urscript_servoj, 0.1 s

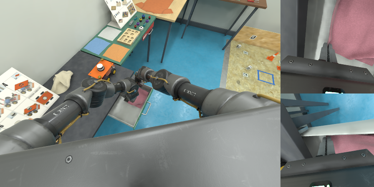R joints 57 -10 -145 15 -15 26 11, 632 -46 725, 21 31 -93, -53 -76 -37, 2. L joints 57 -13 -119 43 -56 -32 116, 518 33 724, 33 23 -92, -53 -76 -38, 3. Torso joints 861. Base. Head -10 62. Camera 114 -12 1538, 46 -8 -88, -17 -98 0
servoj([0.9946, -0.1779, -2.5244, 0.2610, -0.2647, 0.4483, 0.1995]) # right
rq_move(250) # right
servoj([0.9872, -0.2311, -2.0730, 0.7441, -0.9789, -0.5556, 2.0293]) # left
rq_move(248) # left
set_torso([0.861])
set_base([0.000, 0.000, 0.0000])
set_head([-0.1750, 1.0808])

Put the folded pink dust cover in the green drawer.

servoj([0.9988, -0.1734, -2.5147, 0.2742, -0.2693, 0.4380, 0.1923]) # right
rq_move(255) # right
servoj([0.9873, -0.2315, -2.0734, 0.7440, -0.9799, -0.5561, 2.0299]) # left
rq_move(255) # left
set_base([0.000, 0.000, -0.0003])
set_head([-0.1743, 1.0797])
